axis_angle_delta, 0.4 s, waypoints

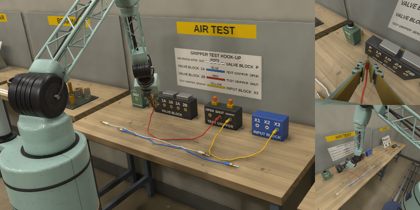R 874 260 111, 52 32 -79, 51 -86 -2, 12. Base. Camera -595 -1039 909, 70 60 -38, 62 -78 -10

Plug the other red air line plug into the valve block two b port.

position: 0.1 -13.2 -1.4; rotation: -0.04 0.03 -1.00 28.4; gripper: 0.0
base: 0.0 0.0 0.0
